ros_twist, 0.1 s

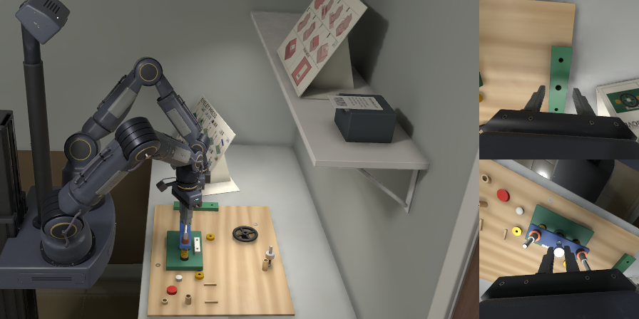R 409 -27 139, 0 0 -100, -50 87 0, 20. L 456 246 48, 0 0 -100, 3 100 0, 55. Base. Camera 354 -1588 1190, 12 88 -47, 99 -9 8

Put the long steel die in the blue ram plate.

right_twist: {linear: {x: 0.000, y: -0.001, z: -0.030}, angular: {x: 0.00, y: 0.00, z: 0.00}}
right_gripper: {position: 0.016}
left_twist: {linear: {x: 0.000, y: 0.000, z: 0.000}, angular: {x: 0.00, y: 0.00, z: 0.00}}
left_gripper: {position: 0.055}
cmd_vel: {linear: {x: 0.000, y: 0.000}, angular: {z: 0.00}}
